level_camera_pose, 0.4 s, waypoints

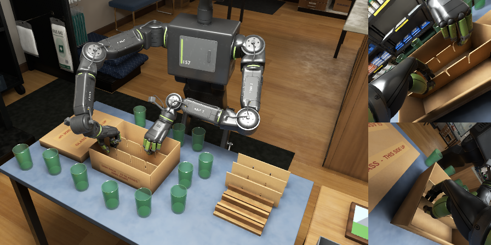R -275 901 1025, 14 99 -3, 49 -5 87, 17, tips 15 31 125, 24 63 125, 6 63 125, -10 40 66, -22 39 59. L -107 898 1016, -12 99 -3, 56 10 83, 6, tips 15 -36 124, 24 -57 125, 7 -58 126, -10 -40 66, -22 -40 58. Base. Camera 981, 2 60 80, 100 -3 0
R431725506514599497549495587017t500500500i500500500m500500500r500500500l500500500 L473725504488599497556510583006t500500500i500500500m500500500r500500500l500500500 B500500500

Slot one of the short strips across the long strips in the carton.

L473722504488599497556510583006l500501502
